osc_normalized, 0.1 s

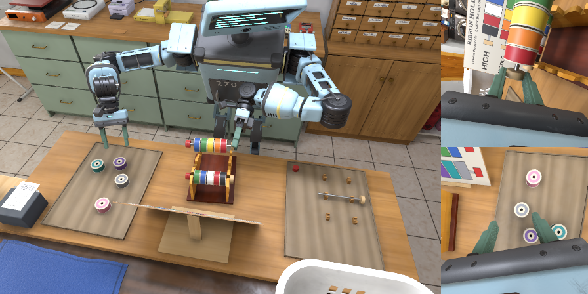R 529 -402 188, 48 16 -86, 33 -94 1, 62. L 486 32 204, 87 -14 -47, -48 -4 -88, 30. Base. Camera 1198 96 955, -68 -11 -73, -16 99 0

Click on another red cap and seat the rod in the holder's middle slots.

[0.000, 0.000, 0.000, 0.000, 0.000, 0.000, -0.13, -0.007, 0.004, -0.065, 0.000, 0.000, 0.000, 1.00, 0.000, 0.000, 0.000]
